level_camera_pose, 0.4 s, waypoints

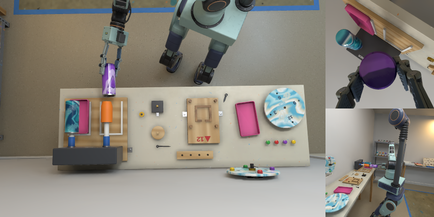R -237 1069 288, -21 24 -95, 66 75 4, 57. Camera 2048, 0 99 11, 100 0 0
R441767322479524405566575504057

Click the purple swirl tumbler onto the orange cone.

R440768296476523406567574501047
